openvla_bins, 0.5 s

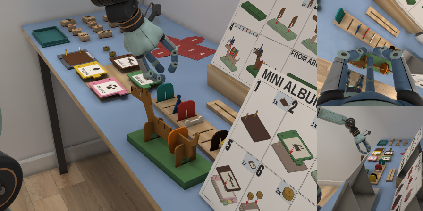R 12 -84 1126, 45 65 61, 49 39 -78, 19, tips 0 -17 147, 15 9 146, -15 9 146. Base. Camera 1429, -5 -88 -46

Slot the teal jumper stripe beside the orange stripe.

121 109 221 127 136 131 34 128 128 128 128 128 128 128 128 128 128 128 128
